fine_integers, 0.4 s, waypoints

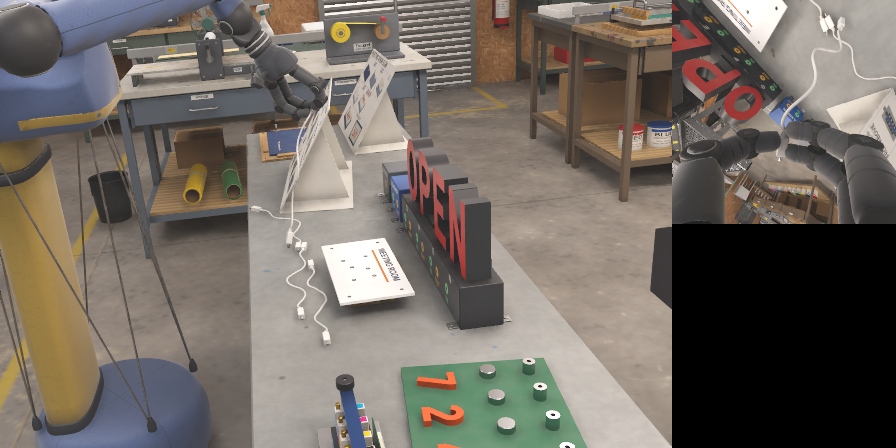R 687 -476 299, 57 3 -82, -58 72 -38, 4, tips 0 -15 158, 15 11 159, -15 12 160. Base. Camera 569 -2105 673, 8 93 -37, 99 -12 -8
68742,-47616,29929,-9607,23649,-2663,427,0,-1507,15820,1517,1118,15865,-1517,1221,16023,0,0,0

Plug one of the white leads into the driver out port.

71512,-49084,33962,-11238,22036,-2833,0,0,-108,14924,1517,145,15367,-1517,-11,15355,4,64,1
